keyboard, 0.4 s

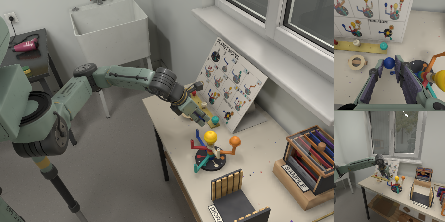R 45 700 735, 46 86 22, 43 0 -90, 27. Base. Camera 801, -8 66 74, 99 11 0

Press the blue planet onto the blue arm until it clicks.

> a18 f2 s16 x9
